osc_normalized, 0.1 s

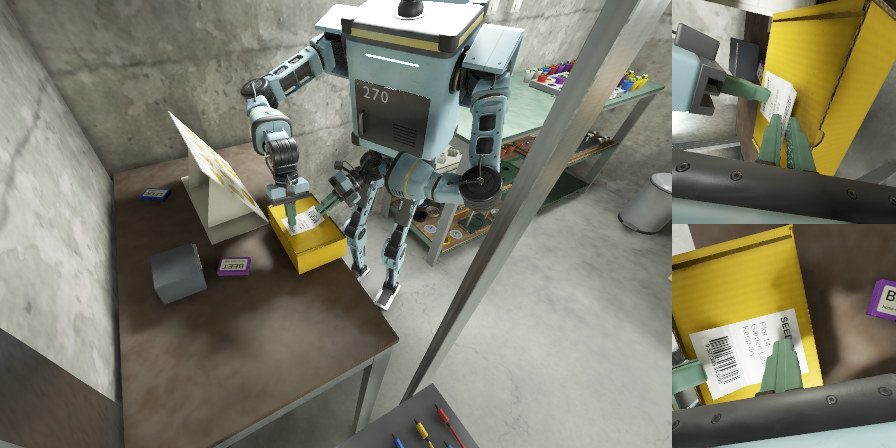R 527 -61 94, 16 20 -97, 89 -44 6, 0. L 444 -16 104, 78 -38 -50, -45 22 -87, 8. Base. Camera 999 420 719, -60 -41 -69, -58 82 2

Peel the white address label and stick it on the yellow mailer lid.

[-0.003, 0.002, 0.001, -0.002, 0.003, -0.006, 0.99, -0.035, 0.067, 0.031, 0.000, 0.000, 0.000, 0.73, 0.000, 0.000, 0.000]
